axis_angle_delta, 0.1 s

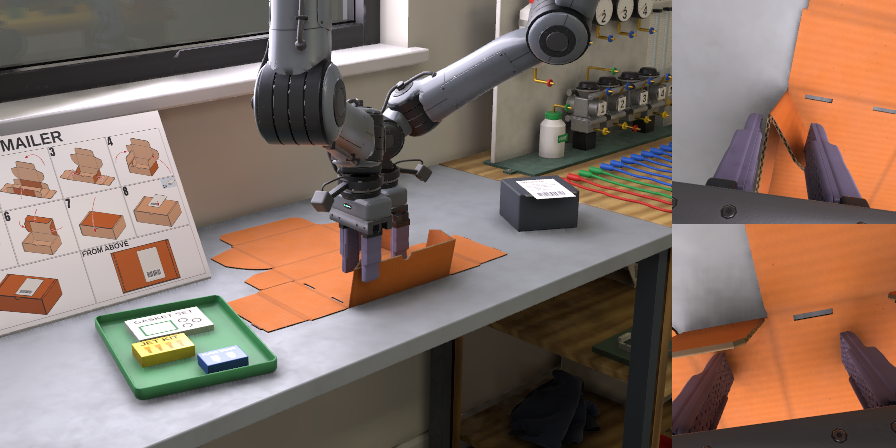R 389 -42 15, 0 0 -100, -98 -20 0, 94. L 222 83 63, 0 0 -100, 98 20 0, 39. Base. Camera -1128 787 659, 85 -42 -32, -44 -90 -1

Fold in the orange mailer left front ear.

right position: -0.8 -0.1 -1.0; rotation: 0.62 0.79 0.05 0.2; gripper: 9.4
left position: 0.3 -0.9 -0.2; rotation: -0.51 0.86 0.00 0.5; gripper: 1.3
base: 0.0 0.0 0.0
